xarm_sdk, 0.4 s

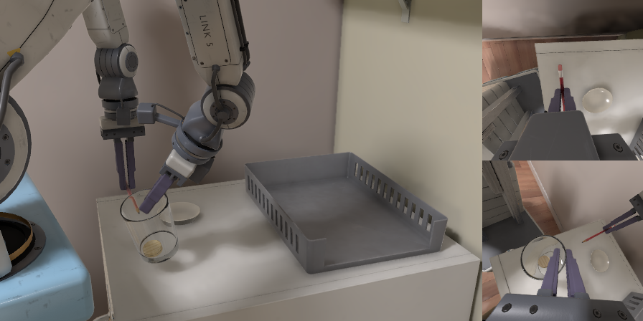R 551 87 122, -29 56 -78, 67 70 24, 11. L 588 304 67, -3 -7 -100, 98 -18 -1, 6. Camera 281 -634 481, 49 80 -36, 85 -53 0
right.set_servo_cartesian([551.3, 87.0, 122.5, 162.6, -35.3, 146.2])
right.set_gripper_position(121)
left.set_servo_cartesian([587.8, 304.1, 67.1, -179.3, 4.3, 79.6])
left.set_gripper_position(64)

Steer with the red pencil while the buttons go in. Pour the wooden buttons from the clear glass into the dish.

right.set_servo_cartesian([621.2, 167.7, 133.0, 141.8, -23.6, 156.6])
right.set_gripper_position(5)
left.set_servo_cartesian([575.6, 316.0, 77.0, -178.7, 0.4, 96.4])
left.set_gripper_position(0)
